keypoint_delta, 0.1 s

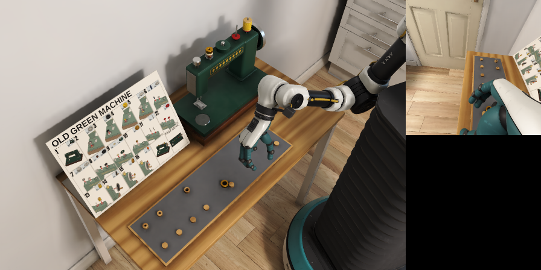R 179 1051 703, 30 90 -32, -87 13 -47, 46, tips 15 16 125, 23 77 126, 6 76 126, -10 40 66, -22 39 60. Base. Camera 1222, 0 80 61, 100 0 0

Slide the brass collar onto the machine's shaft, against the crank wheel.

R483518493477514520496506517t500502500i500495500m500495500r500500499l500500500 B500500500
